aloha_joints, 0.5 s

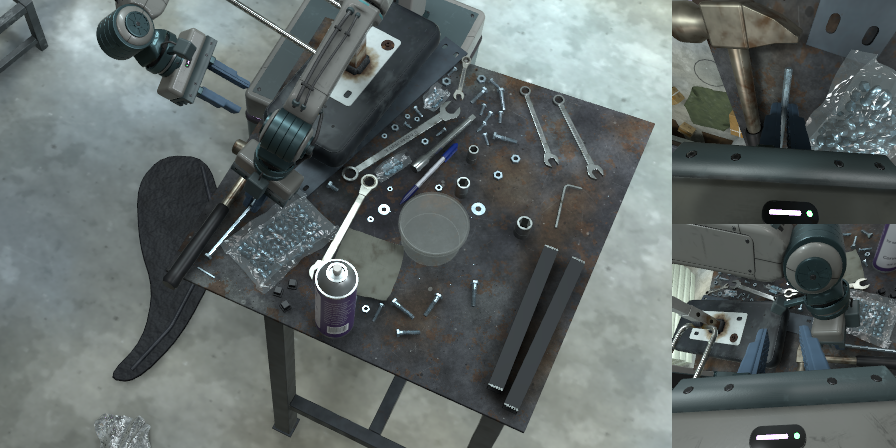R joints 48 -12 42 43 -98 -79, 692 54 215, -24 75 -62, 97 13 -22, 34. L joints 49 -6 19 10 -57 -8, 763 113 17, 19 -23 -95, 15 97 -21, 6. Torso joints 917. Camera 1512 605 1671, -42 -19 -89, -44 90 2
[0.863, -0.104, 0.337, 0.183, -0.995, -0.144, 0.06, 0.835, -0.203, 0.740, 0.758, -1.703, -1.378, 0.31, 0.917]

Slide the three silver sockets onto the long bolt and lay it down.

[0.893, -0.091, 0.397, 0.171, -1.045, -0.280, 0.00, 0.833, -0.204, 0.744, 0.758, -1.705, -1.376, 0.31, 0.917]
